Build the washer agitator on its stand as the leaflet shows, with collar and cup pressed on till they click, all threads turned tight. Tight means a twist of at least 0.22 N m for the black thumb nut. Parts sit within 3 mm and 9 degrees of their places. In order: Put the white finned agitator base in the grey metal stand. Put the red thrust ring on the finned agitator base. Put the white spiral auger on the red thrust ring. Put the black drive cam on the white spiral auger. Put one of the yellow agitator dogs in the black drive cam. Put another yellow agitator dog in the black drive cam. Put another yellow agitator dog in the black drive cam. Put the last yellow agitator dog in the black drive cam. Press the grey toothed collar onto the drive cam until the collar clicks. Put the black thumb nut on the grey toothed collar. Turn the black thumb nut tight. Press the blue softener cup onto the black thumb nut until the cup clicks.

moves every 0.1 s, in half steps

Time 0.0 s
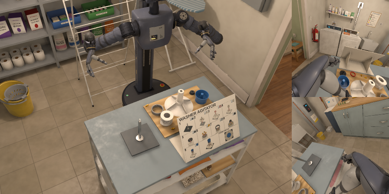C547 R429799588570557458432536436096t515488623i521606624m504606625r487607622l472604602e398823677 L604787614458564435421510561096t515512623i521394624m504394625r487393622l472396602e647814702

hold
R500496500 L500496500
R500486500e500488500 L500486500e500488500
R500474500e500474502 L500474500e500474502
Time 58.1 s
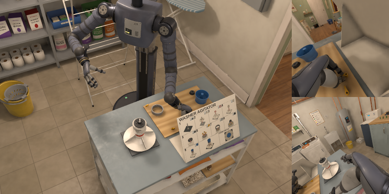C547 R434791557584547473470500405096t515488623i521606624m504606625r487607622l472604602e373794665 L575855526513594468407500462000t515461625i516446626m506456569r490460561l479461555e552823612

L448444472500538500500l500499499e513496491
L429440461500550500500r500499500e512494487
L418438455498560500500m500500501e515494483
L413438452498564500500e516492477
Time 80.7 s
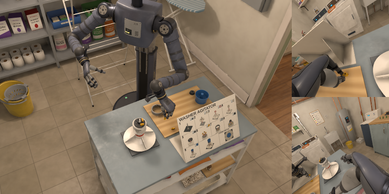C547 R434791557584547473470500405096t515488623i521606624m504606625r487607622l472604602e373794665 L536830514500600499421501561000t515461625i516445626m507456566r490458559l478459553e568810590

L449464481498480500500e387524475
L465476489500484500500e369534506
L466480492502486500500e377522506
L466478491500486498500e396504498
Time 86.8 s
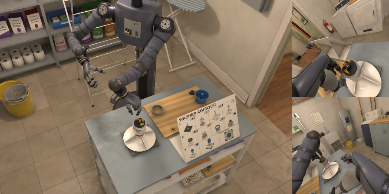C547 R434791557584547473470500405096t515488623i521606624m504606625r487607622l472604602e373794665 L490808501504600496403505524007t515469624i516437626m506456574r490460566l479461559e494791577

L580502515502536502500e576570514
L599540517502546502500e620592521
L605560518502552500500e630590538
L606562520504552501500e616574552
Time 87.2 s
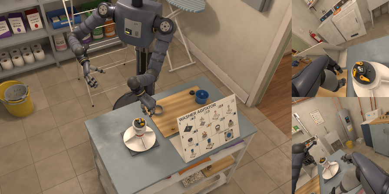C547 R434791557584547473470500405096t515488623i521606624m504606625r487607622l472604602e373794665 L509814504503600496416504554007t515468624i516437626m506456574r490460566l479461559e516808582

L604560522504552501500e610562560
L604558520502552502500e614550563
L604558520500550502500e625536565
L606560520502550502500
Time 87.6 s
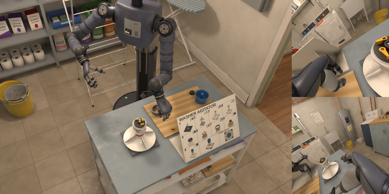C547 R434791557584547473470500405096t515488623i521606624m504606625r487607622l472604602e373794665 L534828509501600498447502585007t515468624i516437626m506456574r490460566l479461559e541819596

L604562518502550502500
L595564518502548502500
L568572513500536500500
L536576507500524500500
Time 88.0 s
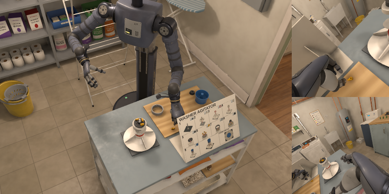C547 R434791557584547473470500405096t515488623i521606624m504606625r487607622l472604602e373794665 L551841512500600500474500596007t515468624i516437626m506456574r490460566l479461559e562820609

L515564503500514502500
L504544501500506500500
L500522500500502500500
hold
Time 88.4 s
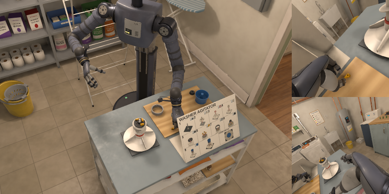C547 R434791557584547473470500405096t515488623i521606624m504606625r487607622l472604602e373794665 L553851512500600500481500598007t515468624i516437626m506456574r490460566l479461559e564820613

L500500502
hold
L500502500
L500512500500496500500
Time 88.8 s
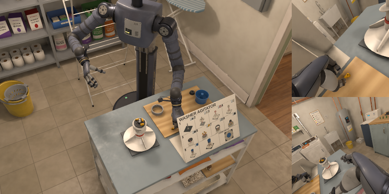C547 R434791557584547473470500405096t515488623i521606624m504606625r487607622l472604602e373794665 L553851512500600500480500598007t515468624i516437626m506456574r490460566l479461559e565820613

L500520502500494500500
L501524504
L500524502500498498500t500496500i500505500
L500518500i500506500
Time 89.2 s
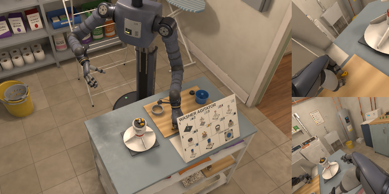C547 R434791557584547473470500405096t515488623i521606624m504606625r487607622l472604602e373794665 L553857513500600500477500597004t515467624i516439626m506456574r490460566l479461559e563821615

L500508500t500496500i500506500
L500502500t500496500i501507500
Lt500496500i501506499
Lt500496500i501506499
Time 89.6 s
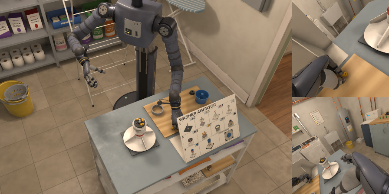C547 R434791557584547473470500405096t515488623i521606624m504606625r487607622l472604602e373794665 L553857513500600500477500597000t515463625i516446626m506456574r490460566l479461559e563821615

Lt500498499
Lt501494498i501508498m500500498r500500498l500500499
Li501509497m500500497r500500497l500500497
Lt501492498m500500497
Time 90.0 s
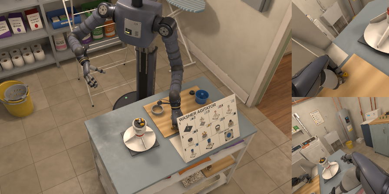C547 R434791557584547473470500405096t515488623i521606624m504606625r487607622l472604602e373794665 L553857513500600500477500597000t515463624i516447626m506456572r490460564l478460557e563821615

Lm500500497r500500497l501500498
L500496500m500500497r500500497l501499498
L500480500500502500500t501493498m500500497l501499498
L498458498500504500500m500500497r500500497l500500498
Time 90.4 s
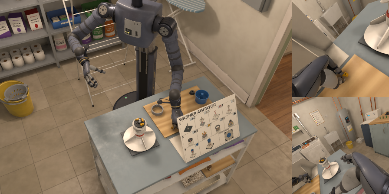C547 R434791557584547473470500405096t515488623i521606624m504606625r487607622l472604602e373794665 L553854513500600500478500598000t515463625i516447626m506456568r490460561l479460555e563821615

L493432497500506500500m500500497r500499498l500500498
L489410494500510500500
L471400487500524502500
L451402479500538502500r500499499
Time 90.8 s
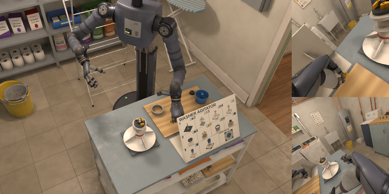C547 R434791557584547473470500405096t515488623i521606624m504606625r487607622l472604602e373794665 L550838511500600499488501599000t515463625i516447626m506456566r490459559l479460553e566818608

L429416469502552500500
L415432462502562500500
L408440459500564502500
L408442459500566502500
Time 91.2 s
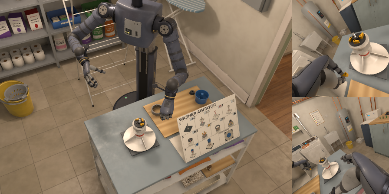C547 R434791557584547473470500405096t515488623i521606624m504606625r487607622l472604602e373794665 L530820503500600500536500593000t515463625i516447626m506456566r490458558l479460553e567811591

L407442461500566502500
L406442459500566502500
L406442459500566502500
L408442459501566504500
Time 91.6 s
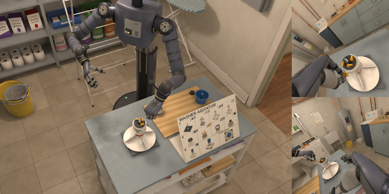C547 R434791557584547473470500405096t515488623i521606624m504606625r487607622l472604602e373794665 L510808494500600501576499565000t515463625i516447626m506456566r490458558l479460553e560800572

L406446459501566504500
L411456461498564502500
L433498472498552502500
L460540483498538502500
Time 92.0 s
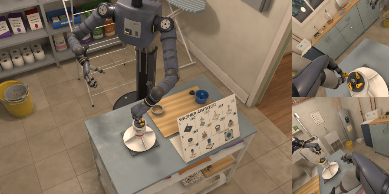C547 R434791557584547473470500405096t515488623i521606624m504606625r487607622l472604602e373794665 L495802488500600501595500530000t515463625i516447626m506456566r490458558l479460553e547785558

L482552491500524502500
L495538497500512502500
L500520500498504500500
hold
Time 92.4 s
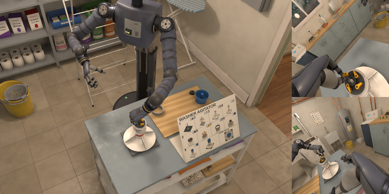C547 R434791557584547473470500405096t515488623i521606624m504606625r487607622l472604602e373794665 L492810487499600501598501519000t515463625i516447626m506456566r490458558l479460553e544785557

hold
L500500500500500500500
hold
L500502500
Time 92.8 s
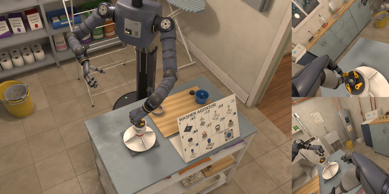C547 R434791557584547473470500405096t515488623i521606624m504606625r487607622l472604602e373794665 L492810487499600501598501519000t515463625i516447626m506456566r490458558l479460553e544785557

L500504500500496500500
L502508502498492500500
L504510501496492501500
L504512501498494500500
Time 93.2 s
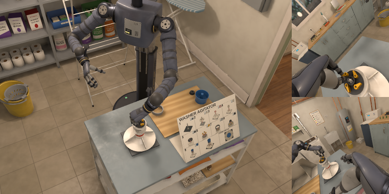C547 R434791557584547473470500405096t515488623i521606624m504606625r487607622l472604602e373794665 L493812487499600499597501523000t515463625i516447626m506456566r490458558l479460553e545787559

L502512500498496500500
L500512500t501492498i501507498l500499500
L500510500
L500508500
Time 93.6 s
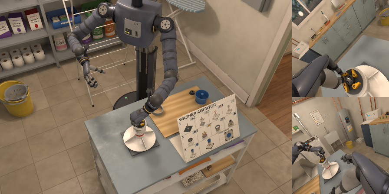C547 R434791557584547473470500405096t515488623i521606624m504606625r487607622l472604602e373794665 L493814487499600499597501524000t515462625i516447626m506456566r490458558l478459553e545789560

L500506500
hold
hold
L500500500500498500500t501494498i501506498
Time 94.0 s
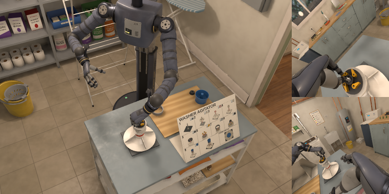C547 R434791557584547473470500405096t515488623i521606624m504606625r487607622l472604602e373794665 L493815487499600499597502525000t515463625i516447626m506456566r490458558l478459553e545789560

Lt500498499i500502499
Lt500501500i500499500
Lt500501500i499497501
Lt500502500i499495501
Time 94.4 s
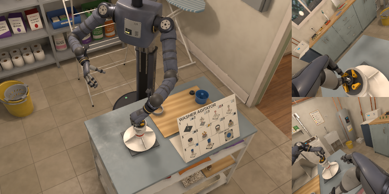C547 R434791557584547473470500405096t515488623i521606624m504606625r487607622l472604602e373794665 L493815487499600499597502525000t515465625i516447626m506456566r490458558l478459553e545789560

L500498500t500503499i499494500
L500484500t500506499i498489500m500500504r500501503l500502502
L500466500t500504500i499491500m500500506r500502503l500502503
L500460500t501501500i500496498m500500506r500502504l500501502
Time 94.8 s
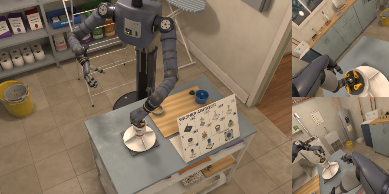C547 R434791557584547473470500405096t515488623i521606624m504606625r487607622l472604602e373794665 L493812486499600499597502525007t515470624i515439627m506456569r490459561l478460555e546788559

L500468500t500497500i500500499m500501503r500501503l500500502
L500482500m500500502
Lt500498500m500500502r500500502l500500502
Lr500500502
Ll501500502
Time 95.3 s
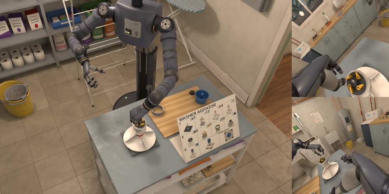C547 R434791557584547473470500405096t515488623i521606624m504606625r487607622l472604602e373794665 L493807486499600499597502525004t515467624i515439626m506457574r490461564l478461557e545786558

L500500502500498500500r500499501
L501498506500488500500r500499501
L504496509500476500500l500500501
L505498513502460500500
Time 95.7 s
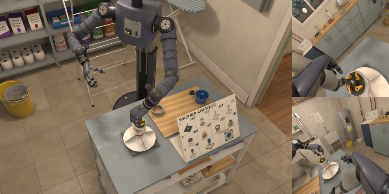C547 R434791557584547473470500405096t515488623i521606624m504606625r487607622l472604602e373794665 L493807487499600499594502534004t515467624i515439626m506457574r490460566l479461559e547789560

L506500519502446500500e510540531
L507500523500438498500e507544537
L507500525500434498500e503542536
L507500525502432500500
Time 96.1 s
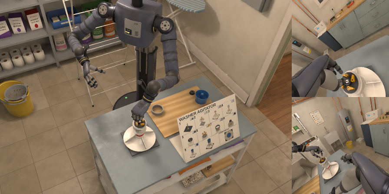C547 R434791557584547473470500405096t515488623i521606624m504606625r487607622l472604602e373794665 L495807492500600499570501571004t515467624i515439626m506456574r490460566l479461559e549798567

L507500525502430500500
L507500525502430500500
L507500525502432500500
L507500523502434500500
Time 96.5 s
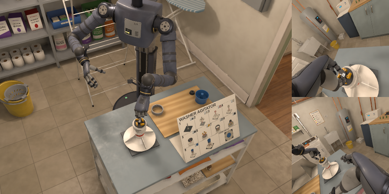C547 R434791557584547473470500405096t515488623i521606624m504606625r487607622l472604602e373794665 L497807497500600500525500597004t515467624i515439626m506456574r490460566l479461559e545803572

L504502522502438498500
L503506518502450498500
L503512514500464498500
L502522508500480500500
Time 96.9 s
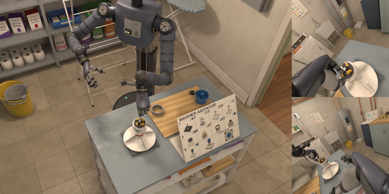C547 R434791557584547473470500405096t515488623i521606624m504606625r487607622l472604602e373794665 L498807501500600500490500600004t515467624i515439626m506456574r490460566l479461559e539806575

L500526502502494500500
L502528500
L500526502
L500516502
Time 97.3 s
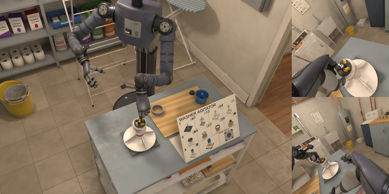C547 R434791557584547473470500405096t515488623i521606624m504606625r487607622l472604602e373794665 L498814502500600501485499599004t515467624i515439626m506456574r490460566l479461559e540808577

hold
hold
L502500500
L504500501
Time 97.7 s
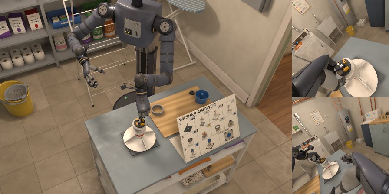C547 R434791557584547473470500405096t515488623i521606624m504606625r487607622l472604602e373794665 L498814502500600501485499599004t515467624i515439626m506456574r490460566l479461559e540808577

L504500501
hold
hold
hold
L498494500
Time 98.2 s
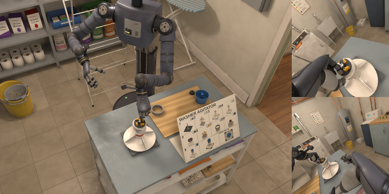C547 R434791557584547473470500405096t515488623i521606624m504606625r487607622l472604602e373794665 L499814502500600501485499599004t515467624i515439626m506456574r490460566l479461559e540808577

L496486499
L496474499
L498468500
L500468500
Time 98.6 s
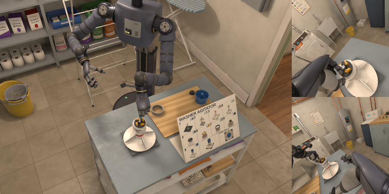C547 R434791557584547473470500405096t515488623i521606624m504606625r487607622l472604602e373794665 L498810502500600501485499599004t515467624i515439626m506456574r490460566l479461559e539806575

L500476500
L500486500
hold
hold
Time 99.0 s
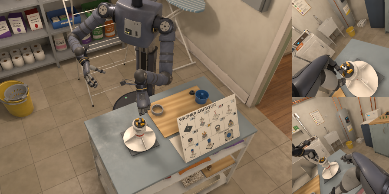C547 R434791557584547473470500405096t515488623i521606624m504606625r487607622l472604602e373794665 L498806502500600501485499599004t515467624i515439626m506456574r490460566l479461559e538805574

hold
L502480502
L506466509498500502500t500504500i500496500
L523488532498498509500t500513500i499487500
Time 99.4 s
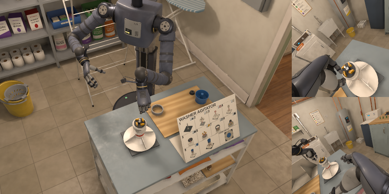C547 R434791557584547473470500405096t515488623i521606624m504606625r487607622l472604602e373794665 L499802503499600500485500599007t515469624i516437625m506456574r490460566l479461559e538804573

L540524559497496517500t500520500i499480500
L552552577496496523500t500525500i500475500
L557566584494496524500t500527500i500474500
L558572586494496524500t500525499i500475498
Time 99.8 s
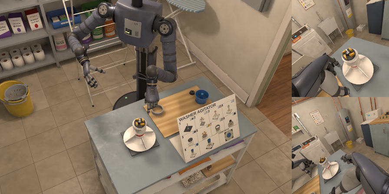C547 R434791557584547473470500405096t515488623i521606624m504606625r487607622l472604602e373794665 L508812517484599497482501598047t515495625i515410626m506456574r490460566l479461559e549816592

L556572585496496523500t500517498
L556572585497496525500
L556572585497496525500
L556574587494496524500
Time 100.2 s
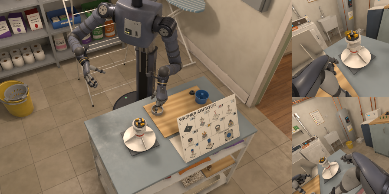C547 R434791557584547473470500405096t515488623i521606624m504606625r487607622l472604602e373794665 L521829538464593492479500598071t515512623i515394624m506456574r490460566l479461559e561822626

L553574583494496522500e568458660
L542572567496496519500e563450624
L530570547497498517500e534458587
L513558524500498510500e520474547
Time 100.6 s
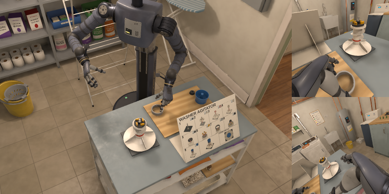C547 R434791557584547473470500405096t515488623i521606624m504606625r487607622l472604602e373794665 L529844551452587489477500597071t515512623i515394624m506456574r490460566l479461559e572814654

L502540508e523484512
L498522500e516492499
L500508500500500500500e506498499
hold
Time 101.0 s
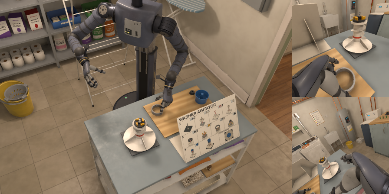C547 R434791557584547473470500405096t515488623i521606624m504606625r487607622l472604602e373794665 L529848551452587489476499597071t515512623i515394624m506456574r490460566l479461559e575811655

hold
Li501500500
Li502500500m500500504
Li504500500m499495522
Li506499500m498478541
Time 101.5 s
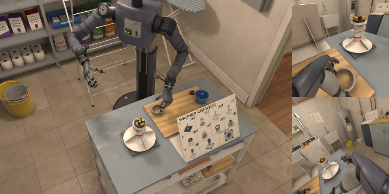C547 R434791557584547473470500405096t515488623i521606624m504606625r487607622l472604602e373794665 L529848551452587489476500597071t515512623i517395624m506457582r490460566l479461559e575811655

Li507499500m499446543
Lm500448527
Lm502461508
Lm502483500
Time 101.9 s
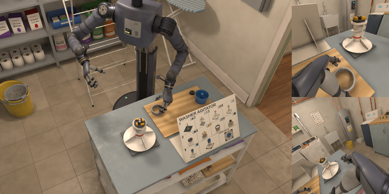C547 R434791557584547473470500405096t515488623i521606624m504606625r487607622l472604602e373794665 L529848551452587489476500597096t515512623i524394624m505398625r490460566l479461559e575811655

hold
hold
L498514498t500497501i500503501m500502500
L496528499498500502500t500490502i500508502m500505501
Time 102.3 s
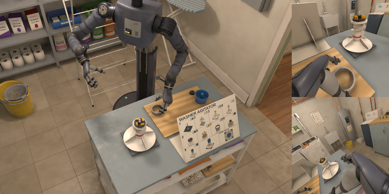C547 R434791557584547473470500405096t515488623i521606624m504606625r487607622l472604602e373794665 L528850551452587489476500597096t515511623i524396624m506395625r490460566l479461559e575812655

L496534499i500509501m500506500
L496532499i500507500m500505500
L498520498t500496500i500504500m500505500
L500510500i500506500m500505500
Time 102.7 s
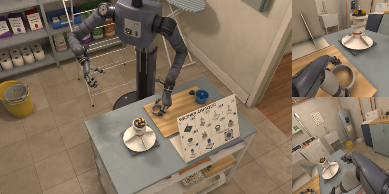C547 R434791557584547473470500405096t515488623i521606624m504606625r487607622l472604602e373794665 L528855550451586488476500597083t515501625i524405625m506402625r490460566l479461559e573812656

Lt500497499i500506500m500505500
Lt500502500i500501500m500505500
Li500499500m500505500
Lm500505500
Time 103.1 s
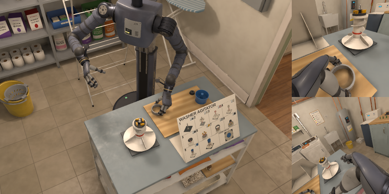C547 R434791557584547473470500405096t515488623i521606624m504606625r487607622l472604602e373794665 L528856550451586488476500597082t515504624i524406625m506408625r490460566l479461559e573812656

Lt500491501i500505501m500503500
Lt501473500i499513500m500510499r500500498l500500498
L498496500t502457497i499521500m500517498r500500497
L498480498t502455494i498522499m500521497l501500497
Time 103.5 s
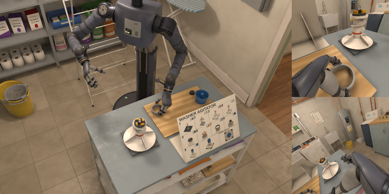C547 R434791557584547473470500405096t515488623i521606624m504606625r487607622l472604602e373794665 L527855550451586488476500597076t515500625i524408625m506408625r490460564l478460558e573812656

L497458496i498523499m500522497r500500497
L493434483500502500500r500500497l501499498
L485418466500504500500i498524499l500500498
L475414444500506500500m499523496r500500497l500500498
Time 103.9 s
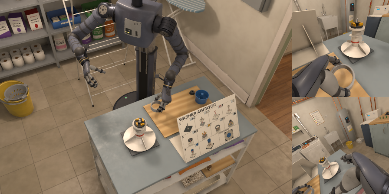C547 R434791557584547473470500405096t515488623i521606624m504606625r487607622l472604602e373794665 L525840545451586489478500598076t515499625i524408625m506408625r491460561l479460555e575814650

L465418427500506500500
L459420418500506500500t503457494r500500497l500499498
L459418418500506500500
L460416420500506500500
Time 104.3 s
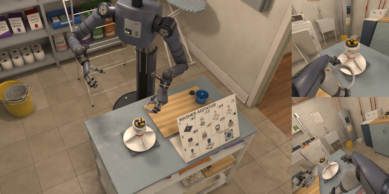C547 R434791557584547473470500405096t515488623i521606624m504606625r487607622l472604602e373794665 L516822528450586491482500598075t515499625i524408625m506408625r491460558l479459553e572818623

L462418420500508500500r499499499l500499498
L461418418500508500500
L461418418500506500500
L459418418498506500500r500499499
